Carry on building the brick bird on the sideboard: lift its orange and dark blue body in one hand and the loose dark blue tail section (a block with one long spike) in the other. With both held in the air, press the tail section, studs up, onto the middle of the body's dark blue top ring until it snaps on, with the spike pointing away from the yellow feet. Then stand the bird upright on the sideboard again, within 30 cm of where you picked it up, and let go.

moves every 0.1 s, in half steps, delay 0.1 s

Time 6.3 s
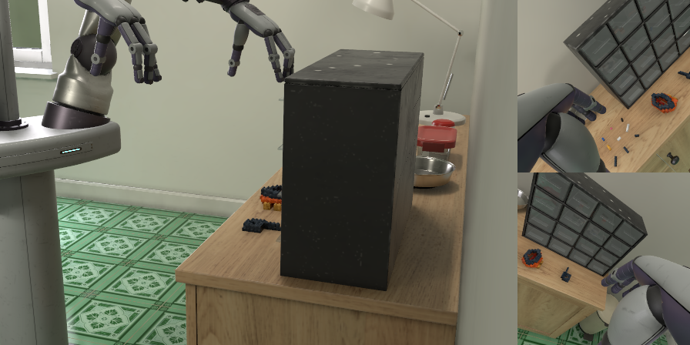C516 R441537536501600500586499449106t516488636i528615637m506616638r482616634 L498548607500600500414500551105t517512636i528385637m505384638r482384634

hold
Lm500501500
Lm500519500r501510502
Lm500542495r504541499
Lm500565476r506569479
Li500501500m500559461r505569459
Lr503542463
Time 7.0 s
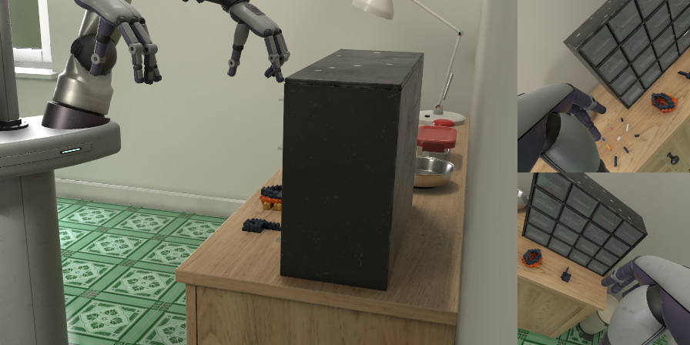C516 R441537536501600500586499449106t516488636i528615637m506616638r482616634 L498548607500600500414500551083t517512636i528385637m506440626r487440626

hold
Lr500505490
Lr500503492
Lm500501499r500502493
Rr501490502
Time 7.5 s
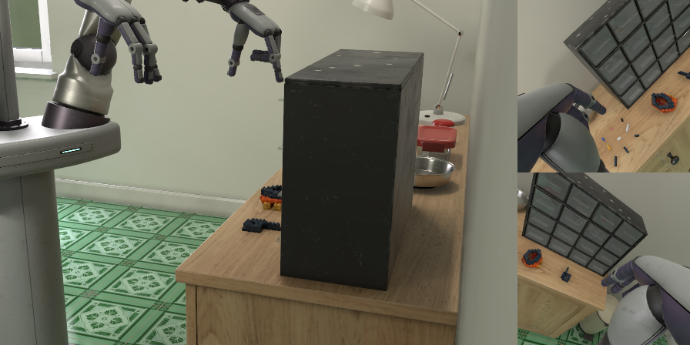C516 R441537536501600500586499449106t516488636i528615637m505616638r482616634 L498548607500600500414500551071t517512636i528386637m506463599r489469591

Rr504459498
Rr506431479
Rr505432459
Rr503459464
Rr501483474
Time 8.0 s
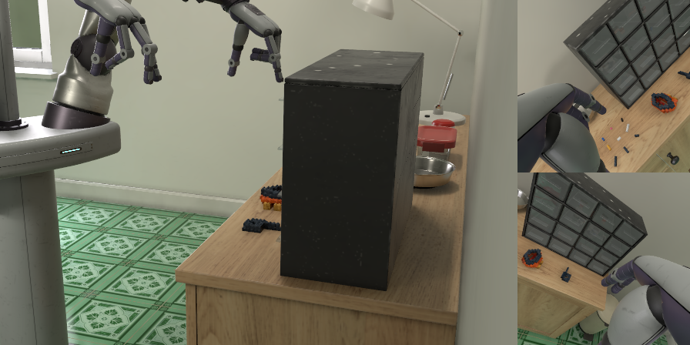C516 R441537536501600500586499449106t516488636i528615637m506616638r489541608 L498548607500600500414500551071t517512636i528386637m505464598r489469588

Rr500494487
Li500501500
R494502475508506503500t500506501i500495501m500494500 L505514481502498502500t500495501i499508501
R485504439521512507500t500510501m500490500 L515538449507494503500
R480510432529512508500t500508501i499495500m500495500 L520554428507490503500t500495501i499506501
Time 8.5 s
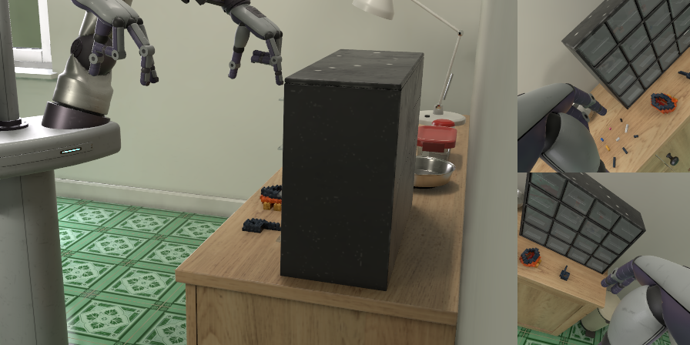C516 R440537532499600505585503447105t517491636i528612638m505613638r489531589 L499550604499600501413499549066t517510636i528391638m505464598r489469588

R481516450535506507500t500504500i500496500m500495500 L520556426507488503500t500497501
R483520466537500503500i500496500 L520556426504486501500t500492501i500507501m500501498r500501498
R487522480536498499500t500504500i500499500r500500499 L520558428502484500500t500497500i500501500m500500501r500501500
R490518489536496497500t500508501i500498501m500496500r500499496 L519556433500484498500t500497500i500503500m500500499
R495518493538494495500t500499500i500499500m500499500r500499500 L520558428500484498500t500490501i499510500m500501496r500501496
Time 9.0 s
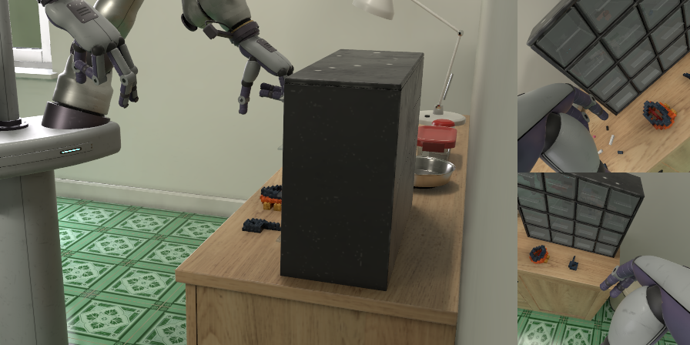C516 R435541523497593537583523449090t517499637i528607638m505606638r489531588 L504566584496600505408494538054t517502637i527397639m506464598r489470587

R495512497527494494500m500501500r500500501 L520558428497484496500t500499500i500501500m500499500r500499500
R498506498512498496500 L518558431495484497500t500503499i501495499m500499502r500499501
Rm500501500 L519556433495484495500m500499503
L520558430493486493500
L515544451493490495500
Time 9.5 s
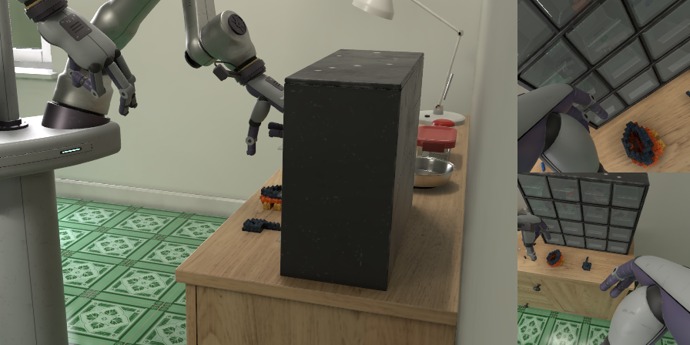C516 R435543522499586551585528456091t517497637i527605638m505606638r489531588 L510582564498600502403498523056t517503637i527396638m505464598r489469588

L507518481
hold
L500500500
Lt500499500i500502500
L498512500t500497501i500504501
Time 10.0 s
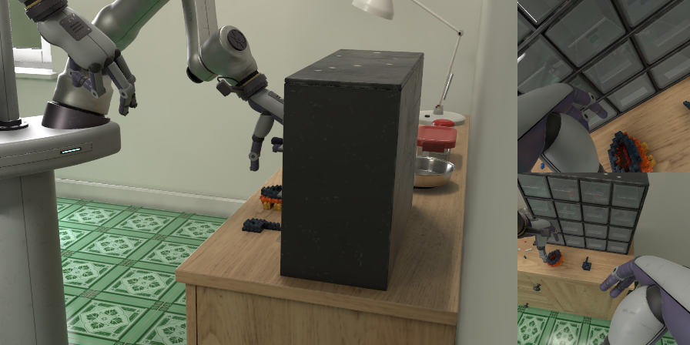C516 R435543523499586551585528456092t517497637i527605638m506606638r489531588 L511586560500600500402500520057t517503637i527395638m505464598r489469588

L496532501t500493501i499508501m500501497r500501498
L496542499500498500500t500498500i500501500m500500501r500500501
L498538498m500500501r500500501
L500532500
L500528502
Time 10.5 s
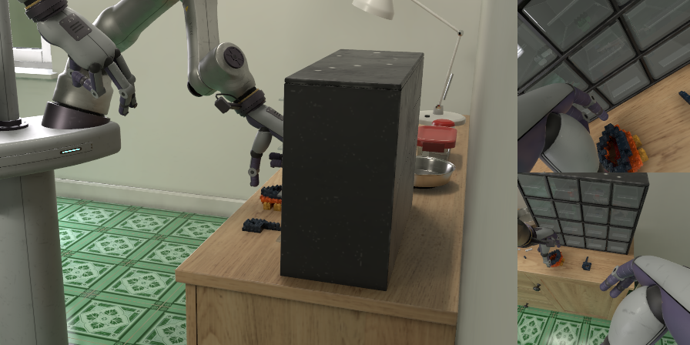C516 R435543523499586551585528456092t517497637i527605638m506606638r489531588 L511595559500600500402500519052t517500637i527399638m505464599r489470588

L498520500i500499500
hold
L500502500
hold
Li500501500
Lt500496500i500505500
hold
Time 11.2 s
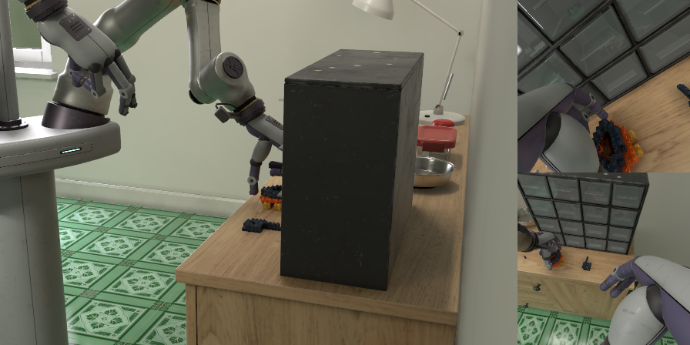C516 R435543523499586551585528456092t517497637i527605638m506606638r489531588 L510598560500600500402500519053t517500637i527397638m505464599r489470588

Lt500496500i500505500
Lt500496500i500505500
Lt500496500i500505500
Lt500496500i500505500
Lt500497500m500500499r500500499
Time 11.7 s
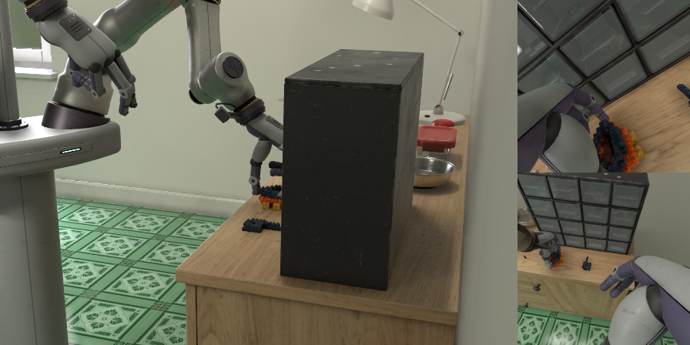C516 R435543523499586551585528456092t517497637i527605638m505606638r489531588 L510598560500600500402500519043t517495637i527405638m505464599r489470588

Lt500491500i499509500m500501496r500501496
Lt501485500i499515499m500502495r500502495
Lt501484500i499516499m500502495r500501495
Lt502482500i499517499m500502495r500501495
Lt502482499i499517499m500502495r500501495
Lt502483499m500502495r500501495
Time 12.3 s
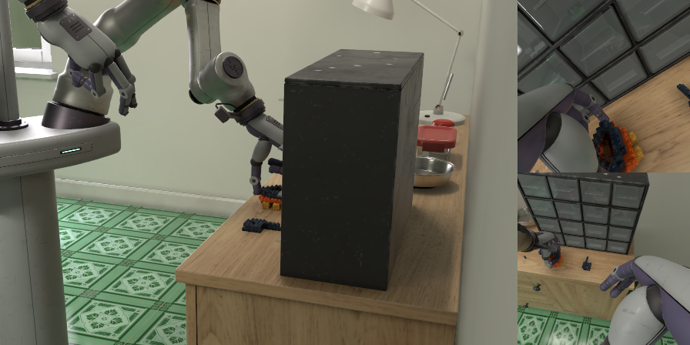C516 R435543523499586551585528456092t517497637i527605638m505606638r489531588 L510598560500600500402500519040t516493637i526406638m506466592r489471581

Lm500501495r500501495
Lm500501495r500501495
R495508482509498495500 L500486500m500501495r500501495
R488520457522496487500 L500466500m500501495r500500495
R484526446532496483500 L493448491502504500500
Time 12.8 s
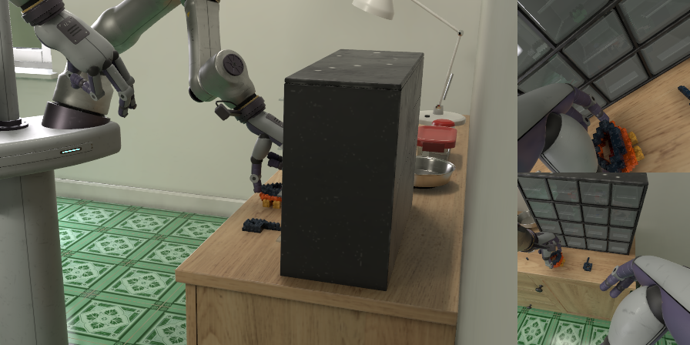C516 R434544520500583555587527458092t517497637i527605638m506606638r489531588 L511596560500600500402500519039t516493637i526406638m505468584r489473574

R484526456534496481500 L481436480504510499500t503483499i499518498m500500496r500499497
R481524466532494481500 L467436466504520501500
R482522474532494481500 L449442451506528501500
R486520484534494481500 L438452444508532501500
R484518488534494481500 L434454445506534501500
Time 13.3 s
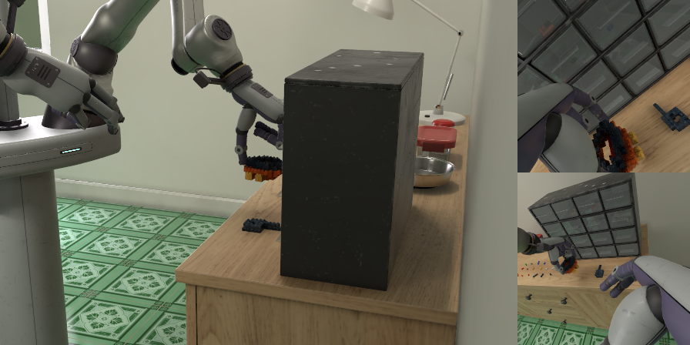C516 R430550511509562578593522471092t517497637i527605638m506606638r489531588 L501580551500600504407499536039t516494637i526407638m506469579r489472570

R487514492532494481500 L434454449506534501500
R489512495532494481500 L430452451506536501500
R493510497534494481500 L429452458504536501500
R495508497533496479500 L428450462502534500500
R495508497531496479500 L426450466502534500500
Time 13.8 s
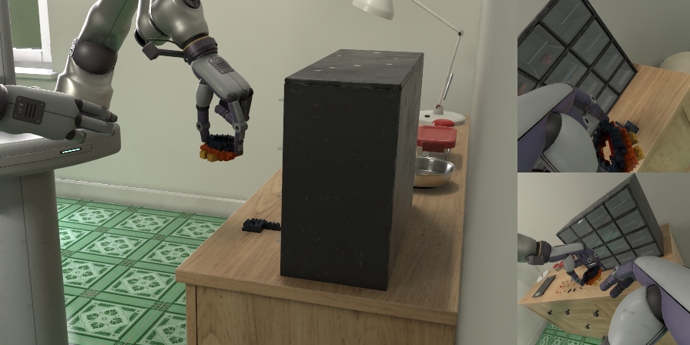C516 R427552510513534593598512482092t517497637i527605638m506606638r489531588 L482567538502600509424496565039t516494637i526407638m506469579r489472570

R497508496529496480500 L425450472502534500500
R501508496531496477500 L424448478502536500500
R501506496529496476500 L425448486502536498500
R502506498522496481500 L425448497500534500500
L424448509498534500500
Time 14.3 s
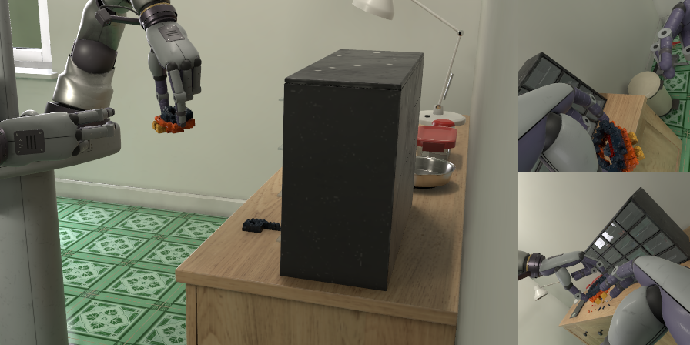C516 R427552509513506599599495487092t517497637i527605638m506606638r489531588 L461553532508599509450496586039t516494637i526407638m506469579r489472570

L428460518498536502500
L435476525499534506500
L439494509497534508500
L438506476495534507500
L435512453492534503500
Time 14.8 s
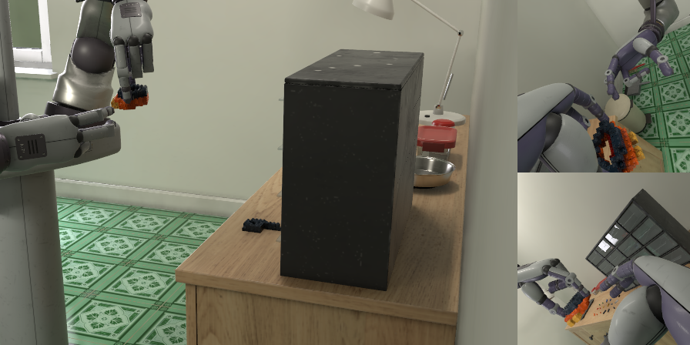C516 R427552509513503599599493488092t517497637i527605638m506606638r489531588 L443545534506600503481498598039t516494637i526407638m506469579r489472570

L431508441492534499500
L451506454494524499500
L479504479496510501500
hold
hold
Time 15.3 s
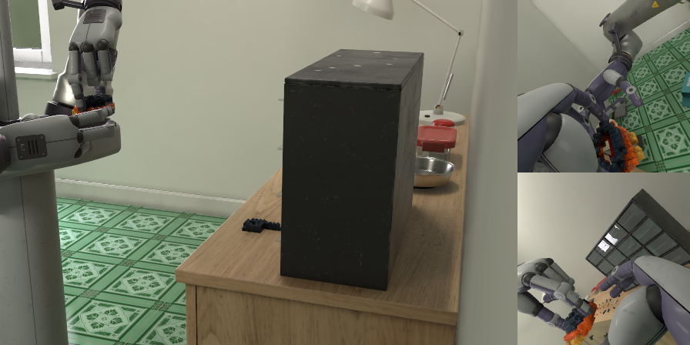C516 R427552509513503599599493488092t517497637i527605638m506606638r489531588 L431547524507600497502503600039t516494637i526407638m505469579r489472570

hold
hold
R505498520500502502500t500503500i500498500m500497500
R510498539t500504500i500496500m500496500
R508498545t500501500i500499500m500500499
R507502537500500502500t500507501i500497500m500496500r500500498
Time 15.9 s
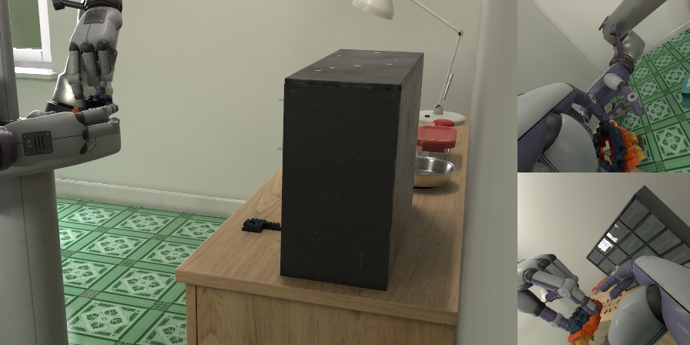C516 R428552515513503599599494487086t517500637i527603638m506603638r489531588 L431547524506600497501503600039t516494637i526407638m505469579r489472570

R504500532t500501500i500499500m500498500r500501500
R504500528t500505500i500498500m500497500r500500499
R502500516498500500500t500511500i500495500m500494500r500499496
R501500504t500498500i500499500m500501500r500500501
Rm500502500r500500502
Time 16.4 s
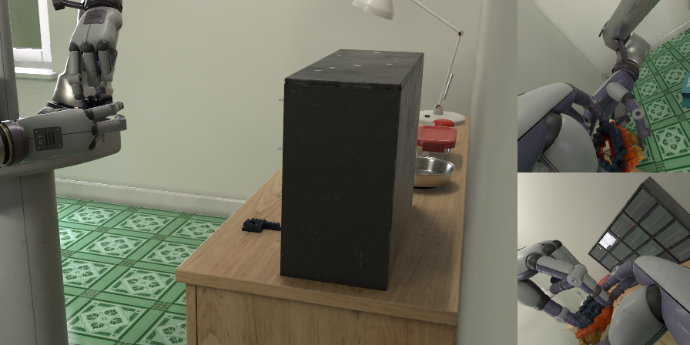C516 R429552521514503599599495487073t517509637i527599638m505598638r489530585 L431547524506600497501503600039t516494637i526407638m506469579r489472570

Ri500502500
Rt500500499i500498500m500496500
Ri500496499
Rt500503500i500496500m500495500 Lt503482500i498517499m500500499
Rt500505500i500496500m500495500
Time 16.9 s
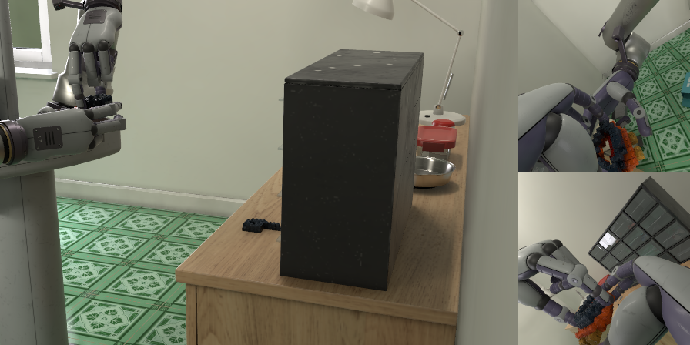C516 R429552521513503599599495487076t517504637i527597638m506597638r489531588 L431547524507600497501503600039t516494637i526407638m505469579r489472570

Rt500505500i499494500m500495500
Rm500495500
Rt500504500i500495500m500495500
Rt500505500i500495500m500495500
Ri500495500m500495500
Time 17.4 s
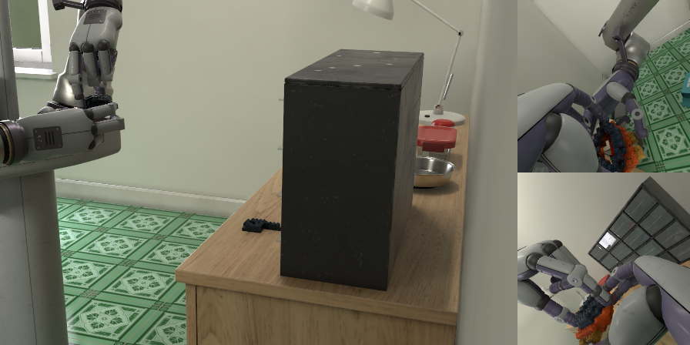C516 R429552521513503599599495487063t517510637i526590638m506590638r489531588 L431547524507600497501503600039t517493637i526406638m506469578r489472570

Rt500505500i500501500m500495500
Rt500499500i500501500m500495500
Rt500499500m500495500
Rm500495500
Rm500495500
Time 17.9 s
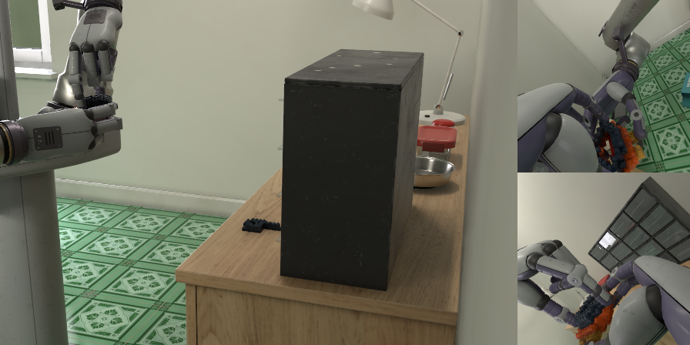C516 R429552521513503599599495487058t517512637i526590638m505582638r489531588 L431547524507600497501503600039t517493637i526406638m506469578r489472570

Rm500495500
Rm500495500
Rm500495500
Rm500495500
Rm500495500
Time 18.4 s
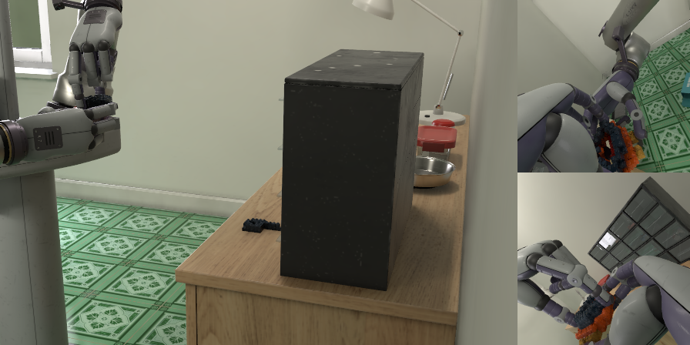C516 R429552521514503599599495487054t517511637i526590638m505574638r489531588 L431547524507600497501503600039t517493637i526406638m505469578r489472570

Rm500495500
Rm500495500
Rm500495500
Rm500495500
Rt500513499i500495500m500496498r500500498
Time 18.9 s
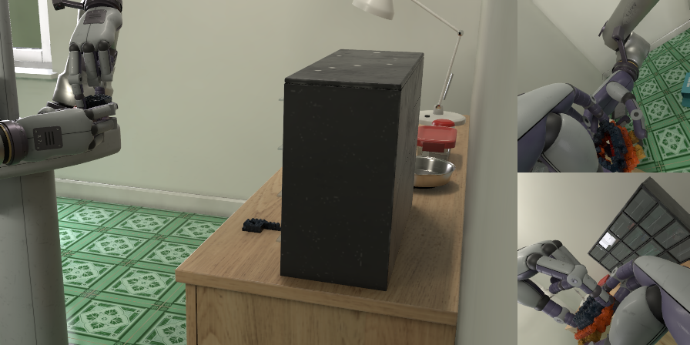C516 R429552521514503599599495487051t517511637i526590638m506568638r489531588 L431547524506600497501503600039t517493637i526406638m505469578r489472570

Rt501525497i499489499m500491495r500498495
Rt502534494i499485498m500486492
Rt502531494i499485498m500484492r500499495
Rt503532493i499483497m500481491r500499495 Lt500483499
Rr500499495
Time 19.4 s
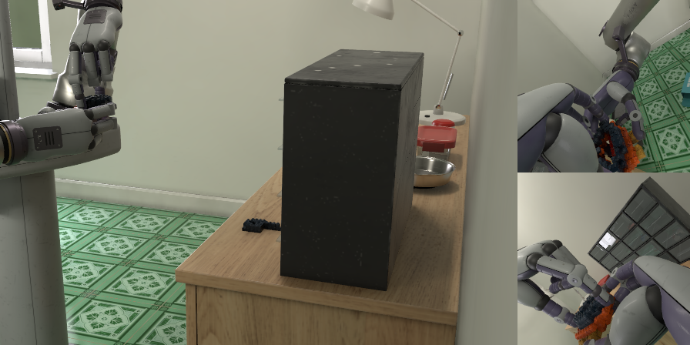C516 R429552521514503599599495487047t516515637i526588638m506569638r489529582 L431547524507600497501503600039t518494637i526406638m505469578r489472570

Rr500499495
Ri499484498r500499495
Rr500499495 Lt501487500i499513500
Rr500500495 Lt500496500i499504500
Lt500501500i500499500
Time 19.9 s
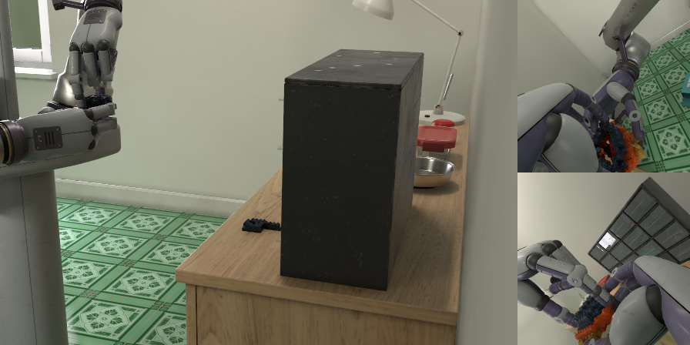C516 R429552521514503599599495486047t516515637i526588638m505568638r489527574 L431547524507600497501503600040t517494637i526406638m505469578r489472570

Rr500501497 Lt500501500i500499500
Lt500502500i500498500
Lt500502500i500498500
Lt500506500i501493500m500500503r500500503
Lt499510500i501490500m500498510r500499510
Lt499507500m500497515r500499512
Lm500498513r500498511
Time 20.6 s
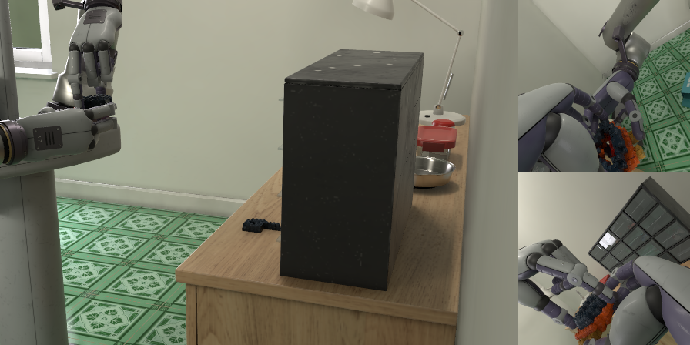C516 R429552521513503599599495487047t516515637i526588638m505569638r489528571 L431547524507600497501503600055t517504637i527396638m506468585r489472577

Lm500497509r500498508
Lm500498506r500499505
Lr500499503
Lm500499502
L500496500r500500501
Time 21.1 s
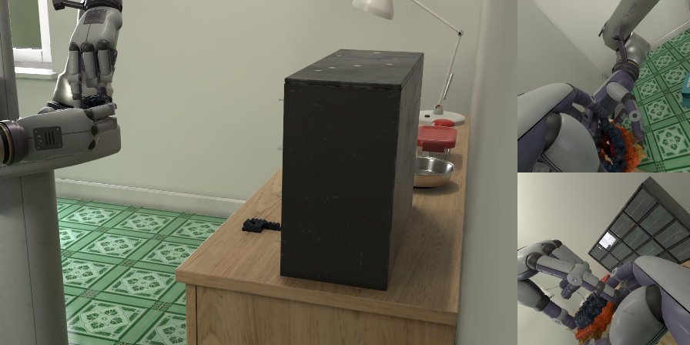C516 R429552521513503599599495487047t516515637i526588638m505569638r489528571 L431547524507600497501503600059t516505637i528394638m506464598r489470587

L500482500r500500501
R506500501500502502500 L502466500
R534504513499508506500 L515450494499504494500
R558508524495512509500 L532446485501506490500
R541506518 L559464477502506486500
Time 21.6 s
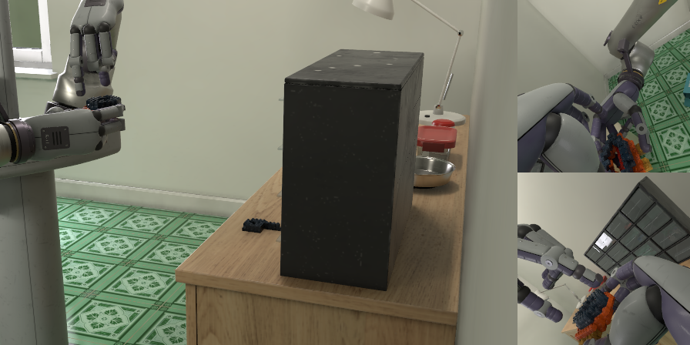C516 R435553523517504598598498483047t516515637i526588638m505569638r489528571 L433538523510599496503504600059t516505637i528394638m506464598r489470588

R513502504498502502500 L583490474502508484500
L592516481504508487500
L594534491507506493500
L585554500510506501500
L576566507509504507500
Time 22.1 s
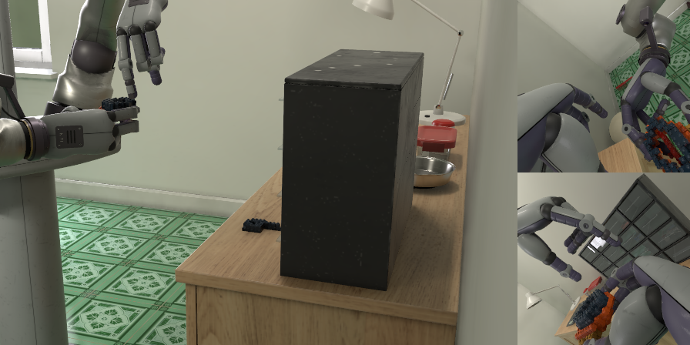C516 R438554525519506598598499481047t516515637i526588638m506569638r489528571 L456541518519598500510498599059t516505637i528394638m505464598r489470588

L570574512506504511500
L565580515504502516500
L561582514505502518500
L561584514501502518500
L562584513498502516500
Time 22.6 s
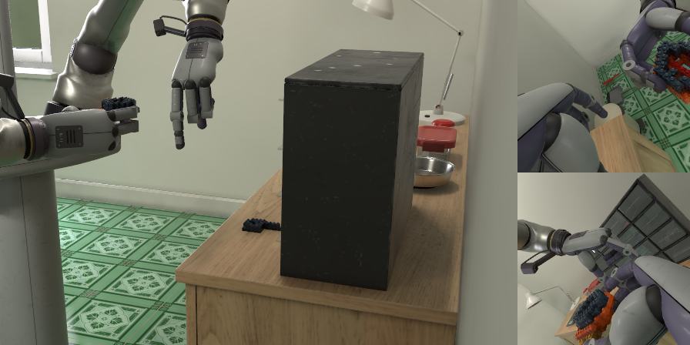C516 R438554525519506598598499481047t516515637i526588638m505569638r489528571 L474562522506600505514494599059t516505637i528394638m505464598r489470588

Rt504532493 L562580513496500513500
L566578513495500509500
L570572512494502503500
L575568514496502499500
L573560514495502495500
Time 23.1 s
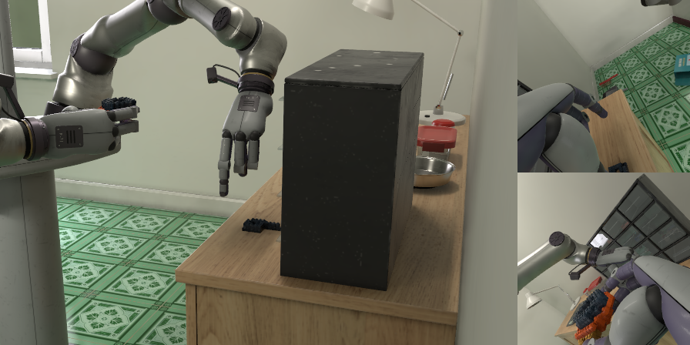C516 R438554525519506598598499481047t517515637i526588638m505568638r489528571 L493584526497600501516499599059t516505637i528394638m506464598r489470588

L544536508
hold
L500500500
hold
Lt500498500i500502500
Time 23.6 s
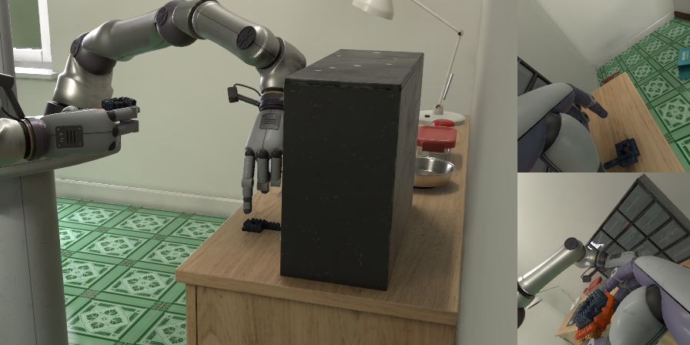C516 R438554525519506598598499481047t517515637i526588638m506568638r489528571 L501590527500600499516501599059t516505637i528394638m506464598r489470588

L500506498t500492500i499508500
L498514498500498500500t500489500i499511500
L498518500t500489500i499511500
L498518500t500490500i499511500
L498518498t500490500i499511500
L500518498t500491500i500504500
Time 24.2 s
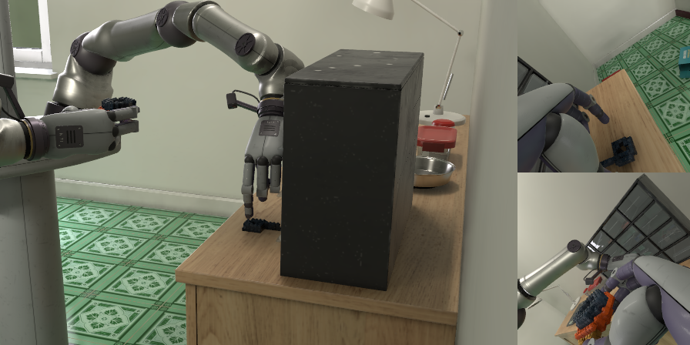C516 R438554525519506598598499481047t517515637i526588638m506568638r489528571 L500594527500600499516501599039t517492637i526407639m506464598r489470588

L500516500t500498500i500504500
L500514500t500498500
L500514500t500501500
L500516500t500495499i499507499m500501498r500500498
L500514500t500501500i500501500m500500501r500499500
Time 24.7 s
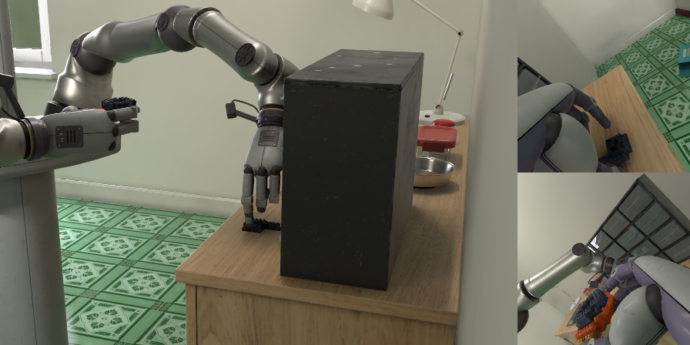C516 R438554525519506598598499481047t517515637i526588638m506568638r489528571 L500598527500600499516501599029t516485637i526415639m506464598r489470588

L500514500t500499500i500499500m500500501r500500501
L500512500r500500501
L500508500t500499500
L500504500
hold
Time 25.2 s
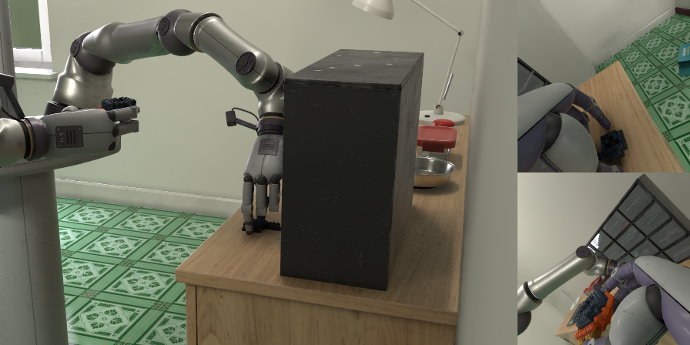C516 R438554525519506598598499481047t517515637i526588638m506568638r489528571 L500602527500600499515501599027t516483637i525415638m505464599r489469588

hold
hold
L500502500
hold
L500502500
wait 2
Lt500495500i500506500
L500500500
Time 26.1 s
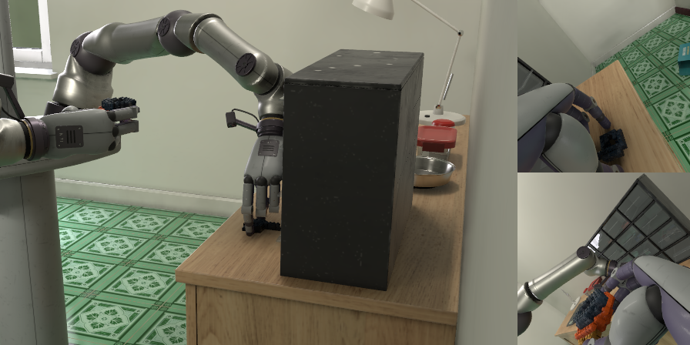C516 R438554525519506598598499481047t517515637i526588638m506568638r489528571 L500602527500600499515501599026t517483637i525416638m505464599r489469588

Lt500495500i500506500
Lt500495500i500506500
Lt500495500i500506500
Lt500495500i500506500
Lt500495500i500506500
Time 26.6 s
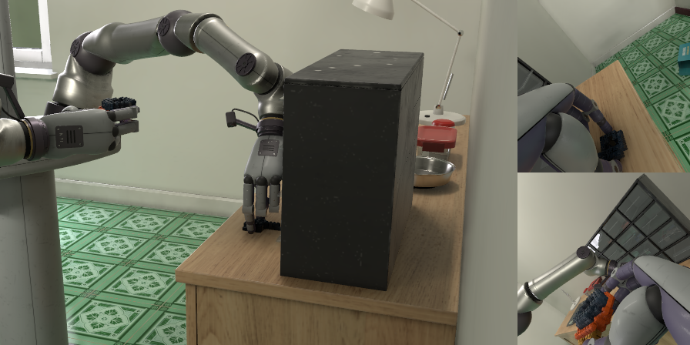C516 R438554525519506598598499481047t517515637i526588638m505568638r489528571 L500602527500600500516501599015t517476637i525426638m506464599r489469588

Lt500494500i500503500
Lt500496499i500504499m500500499r500500499
Lt500492498i499508497m500501496r500501496
Lt501489497i499512496m500502495r500502495
Li499511497m500502495r500501495
L500496500t502488498i499511497m500502495r500501495
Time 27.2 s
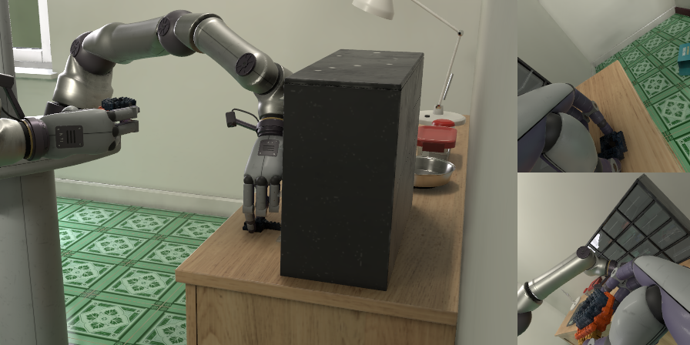C516 R438554525519506598598499481047t517515637i526588638m505568638r489528571 L500602527500600499515501599011t516475637i524429638m505465596r489470585

L500480500m500502495r500501495
L498458498500498500500m500502495r500501495
L485436494502496502500m500502495r500501495
L471420492502494502500m500501495r500501495
L458410490505490503500m500501495r500501495
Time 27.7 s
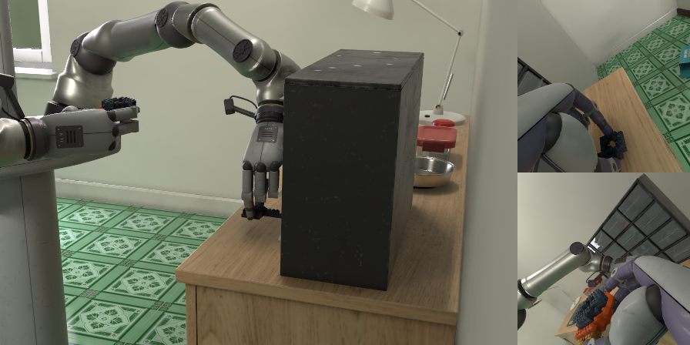C516 R438554525519506598598499481047t517515637i526588638m505568638r489528571 L499594526499600500514500599009t516474637i524429638m505468588r489472577

L450406489507486503500m500501495r500500495
L449404493506486501500
L450402501504486499500m500500497
L450400503500486498500
L450402505499488496500m500499498
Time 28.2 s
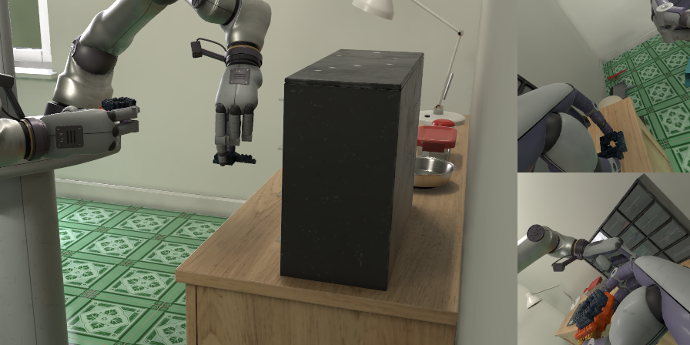C516 R438554525519506598598499481047t517515637i526588638m506568638r489528571 L486568525497600504502496600008t516474637i524429638m506469581r489472571

L446406506497492496500
L438410507495494497500
L430418506494496499500
L420428505494500499500
L414440504494502501500
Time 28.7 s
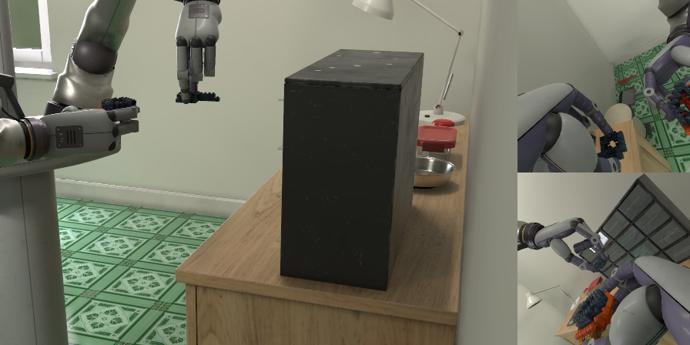C516 R438554525519506598598499481047t517515637i526588638m506568638r489528571 L469542526500600500494500600009t516474637i524429638m506468579r489472571

L410448505492504503500
L412462506492504503500
L420482505494504503500
Rt502532493 L448518501496504503500
L478546499
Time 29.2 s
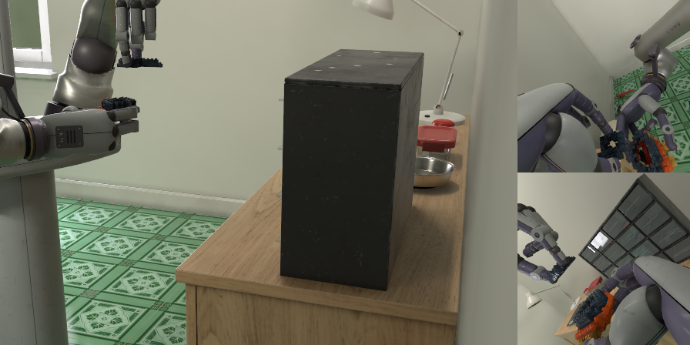C516 R438554525519506598598499481047t517515637i526588638m506568638r489528571 L446530527499600493497507600009t516474637i524429638m506468579r489472571

L496552499
L498542498
L500522500
hold
hold
